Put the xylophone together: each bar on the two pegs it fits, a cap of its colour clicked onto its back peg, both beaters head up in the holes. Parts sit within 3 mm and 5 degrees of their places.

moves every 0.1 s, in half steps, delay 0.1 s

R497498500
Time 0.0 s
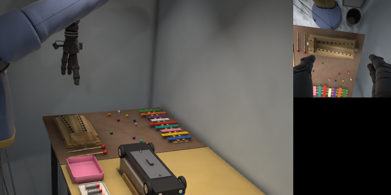C518 R421615682500600501457499590152t500408677i515590678m485590678e482497597

hold
R498498499
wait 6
Rt500501500i500499500m500499500
R497500500t500509500i500491500m500491500
R497502500t500512500i500488500m500488500
Rt500511500i500489500m500489500
Rt500509499i500490499m500490499
Rt500507500i500489500m500489500
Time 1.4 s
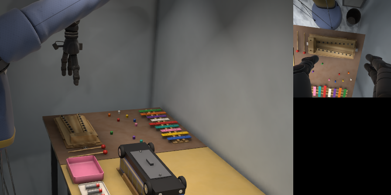C518 R421616682500600501457499590136t500420677i515578679m485578679e482498597

Rt500506500i500489500m500489500
Rt500506500i500489500m500489500
Rt500507500i500489500m500489500
Rt500507500i500489500m500489500
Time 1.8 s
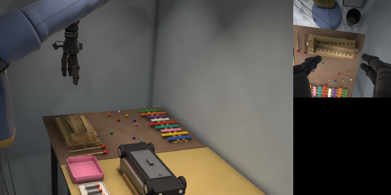C518 R421616682500600501457499590115t500428677i515566678m485566678e482498597

R496496499t500508500i500489500m500489500
Rt500508500i500489500m500489500
Rt500509500i500488497m500488497
Rt500509500i500488492m500488492
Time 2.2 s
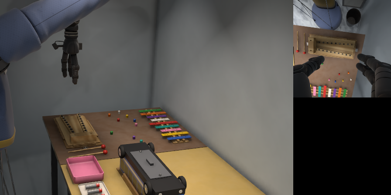C518 R421616682500600501457499590093t500437677i515553678m485553678e482498597

Rt500509499i500488486m500488486
Rt500509500i500488485m500488485 B500500501
Rt500511494i500489489m500489489 B500499508
Rt500512489i500490495m500490495 B499496523
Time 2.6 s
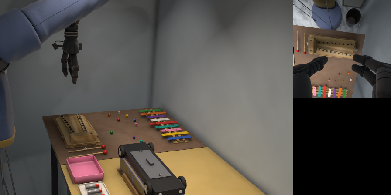C518 R421616682500600501457499590066t500448676i515536665m485536665e482498598

Rt500512485i500491498m500491498 B499493539
Rt500512487i500495500m500495500 B499491552
Rt500510492i500495500m500495500 B498490562
Rt500508496 B498489569
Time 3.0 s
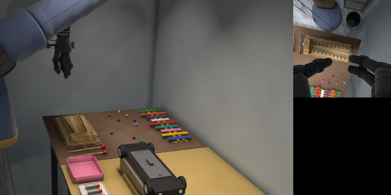C518 R409615686500600501448499585040t500463662i515526660m485526660e478498609

Rt500506499 B498488571
Rt500505500 B498489569
B499490562
Rt500504499i500498499m500498499 B499491552
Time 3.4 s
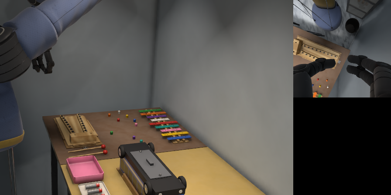C518 R383616692500600501432499573028t500472658i515523660m485523660e467498630

Rt500503500i500499500m500499500 B499494538
Rt500501499i500498499m500498499 B499497521
Rt500501500i500501500m500501500
hold
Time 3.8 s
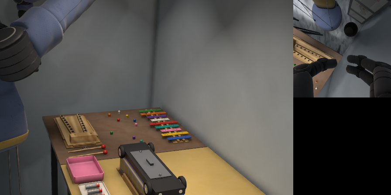C518 R369616693500600501424499565023t500476658i515522660m485522660e458497641

Rt500500501
hold
hold
hold
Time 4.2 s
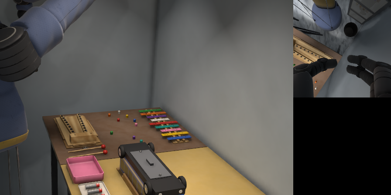C518 R369616693500600501424499565024t500476659i515523660m485523660e458498641

R520504500500502500500
R546510503500504500500
R576518507500508500500
R596524509500510500500
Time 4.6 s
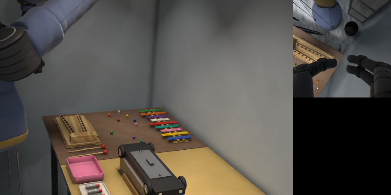C518 R375617694500600501425499566024t500476659i515523660m485523660e462498640

R614530509500510500500e578518464
R623530510500510500500
R626530511499512498500
R624532512501512497500
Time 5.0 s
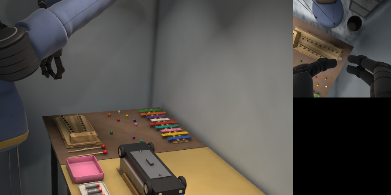C518 R400624696499600500431499572025t500476659i515523660m485523660e478502632

R622532513501512497500e569522458
R624532512500512500500e564524458
R622530513500512500500e560524457
R623532514501512497500e553526463
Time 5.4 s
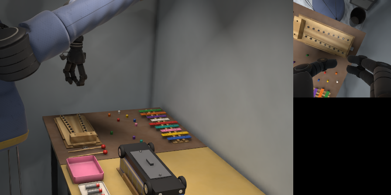C518 R427631698499600500437499578025t500476659i515523660m485523660e493507623

R623530514501512497500e550526464
R624532512501512497500e549526462
R624532512501510497500e542528468
R622530512501510497500e539528469
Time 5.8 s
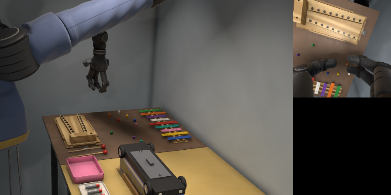C518 R454639701499600500444500583025t500476659i515523660m485523660e504512615

R622530512500512500500e534528473
R622532512500512500500
R623532514501512497500
R625532513501512497500
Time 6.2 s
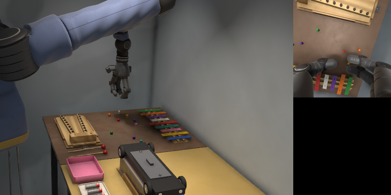C518 R481646703499600499451500587025t500476659i515523660m485523660e512518608

R623530514501512497500e519532489
R622530512501512497500e515530493
R620528513501510497500e511534499
R615530511501510497500e507538506
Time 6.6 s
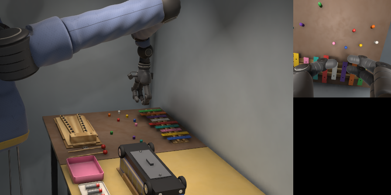C518 R508653706499600499459500591025t500476659i515523660m485523660e516524606

R597536511501510497500e504542509
R572540509501508497500e501542513
R540536506e500538513
R514530502e500530509
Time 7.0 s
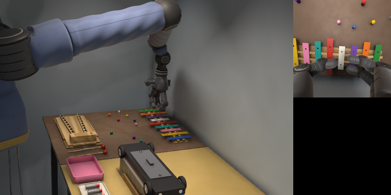C518 R528662708499600499465501594025t500476659i515523660m485523660e518532607

R498514501e498514505
R496502500
R496496500502500499500
hold
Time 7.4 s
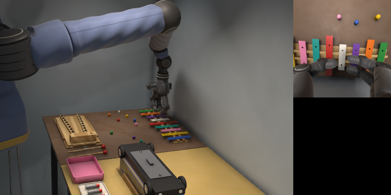C518 R528665708500600500465500594025t500476659i515523660m485523660e518534608

hold
hold
hold
R495496502
hold
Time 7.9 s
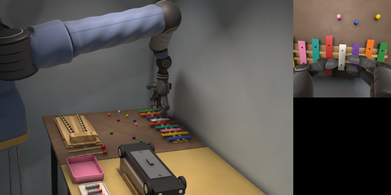C518 R528665708500600500465500594025t500476659i515523660m485523660e518534607

hold
hold
R500510500
R502522499500502500500
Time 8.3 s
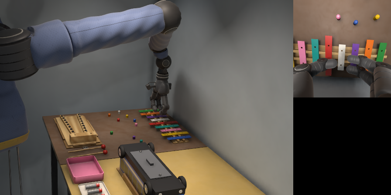C518 R528665708500600500465500594025t500476659i515523660m485523660e518534607

R502532499
R502534499
R499528498
R499522498t500505500i500496500m500496500
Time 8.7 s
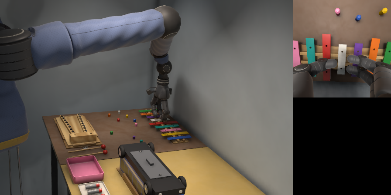C518 R529671708500600500466500594025t500476659i515523660m485523660e518539609

Ri500495500m500495500
R497500499t500505500
Rt500503500i500495500m500496500
Rt500498500i500499500m500500501
